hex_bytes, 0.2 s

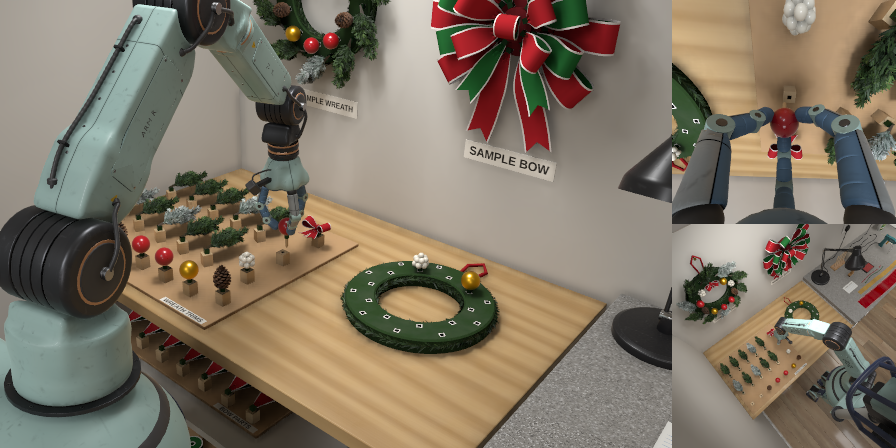R -81 589 1218, 4 100 5, -40 -3 92, 28, tips 0 -22 146, 20 12 146, -19 11 146. Base. Camera 690, 1 43 90, 100 -3 0

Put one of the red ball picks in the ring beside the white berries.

66A6CF79C7FB7FF7C8E75800800800800800800800800800800800800
